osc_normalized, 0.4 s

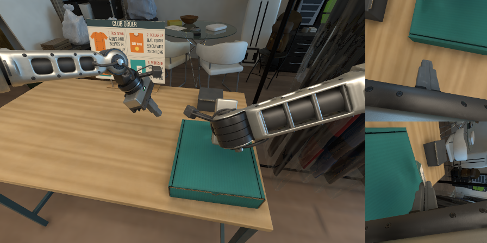R 500 -112 983, 81 -11 -57, 57 -8 82, 0. L 555 87 961, 13 -44 -89, -97 13 -21, 0. Base. Head 0 42. Camera 123 0 1307, 74 0 -67, 0 -100 0

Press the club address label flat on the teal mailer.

[-0.204, 0.020, -0.039, 0.000, 0.000, 0.000, 0.99, 0.000, 0.000, 0.000, 0.000, 0.000, 0.000, 1.00, 0.000, 0.000, 0.000, 0.000, 0.000]
